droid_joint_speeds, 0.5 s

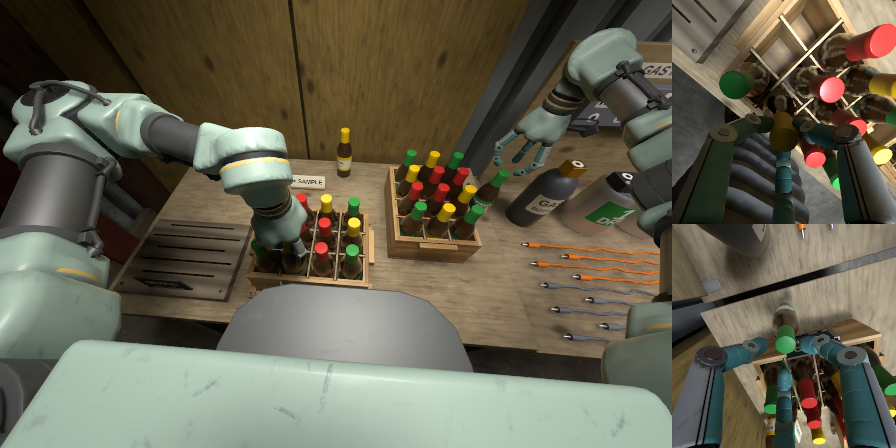R joints 87 43 -74 53 122 -123 -83, 611 -432 225, 0 0 -100, -70 71 0, 42, tips 0 -29 146, 25 14 147, -25 15 147. L joints 93 33 -88 142 -129 114 59, 330 121 214, 12 2 -99, 97 -23 11, 20, tips 0 18 145, 18 -10 145, -13 -8 144. Torso joints 384. Base. Camera 99 4 628, 57 4 -82, 7 -100 0

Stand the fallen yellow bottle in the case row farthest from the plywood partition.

[0.00, 0.00, 0.00, 0.00, 0.00, 0.00, 0.00, 0.70, 0.000, 0.000, 0.000, 0.000, 0.000, 0.000, 0.000, 0.000, 0.000, -0.06, -0.01, -0.07, 0.00, -0.10, -0.03, 0.02, 0.96, 0.000, 0.000, 0.002, 0.000, 0.000, 0.000, 0.000, 0.000, 0.000, 0.000, 0.000, 0.000, 0.000]
